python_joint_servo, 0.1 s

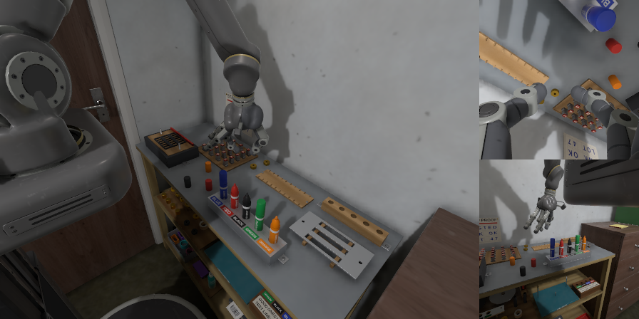R joints -35 39 -38 125 -101 -35 5, 539 41 189, 17 11 -98, -57 82 -1, 32, tips 0 -29 176, 30 122 160, 0 26 178, -30 122 159. Torso joints 913. Base. Camera 80 -430 584, 57 61 -55, 74 -67 2
arm.servo_j([-0.604, 0.680, -0.661, 2.174, -1.764, -0.609, 0.095])
arm.gripper.move(0.032)
arm.move_thumb(0.000, -0.029, 0.176)
arm.move_index(0.030, 0.122, 0.160)
arm.move_middle(0.000, 0.026, 0.178)
arm.move_ring(-0.030, 0.122, 0.159)
torso.move(0.913)
base.move(0.000, 0.000, 0.000)

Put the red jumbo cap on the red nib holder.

arm.servo_j([-0.712, 0.743, -0.656, 2.163, -1.839, -0.623, 0.260])
arm.move_index(0.030, 0.125, 0.156)
arm.move_ring(-0.030, 0.126, 0.156)
